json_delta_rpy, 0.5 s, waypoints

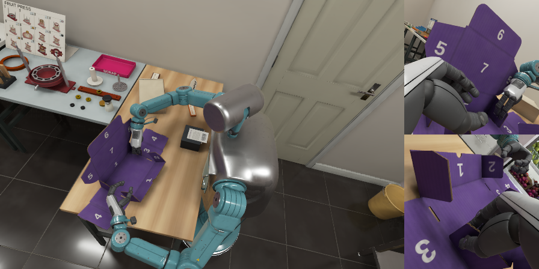R 508 -103 41, 1 1 -100, -1 100 1, 0, tips 16 40 124, 20 54 125, 4 49 124. L 495 136 114, -26 -94 -22, -92 31 -24, 27, tips 15 -26 124, 21 -68 125, 4 -68 125. Base. Camera 283 551 1070, -8 -63 -77, -98 -8 16

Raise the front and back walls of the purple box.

{"right": {"position": {"x": -2.0, "y": -1.3, "z": -9.7}, "rotation": {"roll": -0.4, "pitch": 0.6, "yaw": 0.4}, "thumb": {"thumb_x": 0.1, "thumb_y": 37.0, "thumb_z": -20.9}, "index": {"index_x": -1.3, "index_y": -24.9, "index_z": -13.9}, "middle": {"middle_x": 1.6, "middle_y": -11.7, "middle_z": -6.8}}, "left": {"position": {"x": 7.9, "y": -3.1, "z": -15.9}, "rotation": {"roll": 0.0, "pitch": 0.0, "yaw": 0.8}, "thumb": {"thumb_x": -0.1, "thumb_y": 0.3, "thumb_z": 0.0}, "index": {"index_x": 0.0, "index_y": -0.2, "index_z": -0.4}, "middle": {"middle_x": 0.0, "middle_y": -0.2, "middle_z": 0.1}}, "base": {"forward": -0.1, "left": -0.1, "turn_left": 0.0}}
